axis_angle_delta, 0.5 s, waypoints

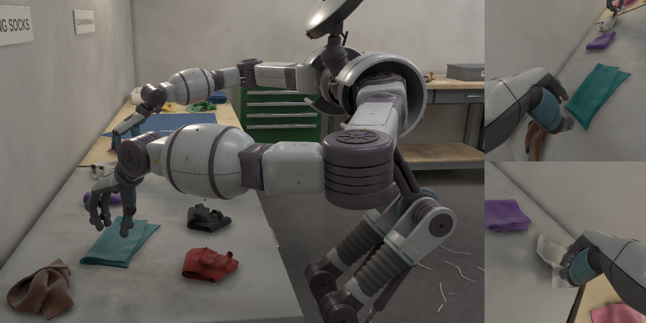R 818 -431 877, 0 0 -100, 97 24 0, 2, tips 23 50 151, 30 72 154, 6 72 154. L 767 295 911, 7 -6 -100, -77 64 -10, 45, tips 21 -25 153, 30 -91 154, 6 -91 155. Base. Camera 586 1332 1394, -12 -95 -30, -99 12 1

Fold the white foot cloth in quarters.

right position: 2.1 0.7 7.3; rotation: 0.04 -0.01 -1.00 1.5; gripper: 0.0; thumb: 0.0 0.8 -0.3; index: -0.1 -1.0 -0.3; middle: 0.0 -0.4 -0.2
left position: 0.0 0.0 0.0; gripper: 4.6; thumb: 0.0 0.0 0.0; index: 0.0 0.0 0.0; middle: 0.0 0.1 0.0
